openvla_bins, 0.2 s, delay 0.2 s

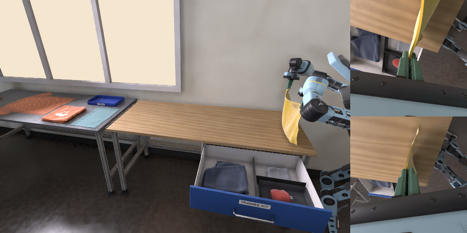R 940 -239 1669, -17 97 20, 99 16 6, 3. L 837 -61 1326, -17 87 47, 95 26 -14, 3. Base. Camera 1031, -3 -90 -44

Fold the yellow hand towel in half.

121 136 136 127 135 134 3 121 138 133 129 128 129 0 128 128 128
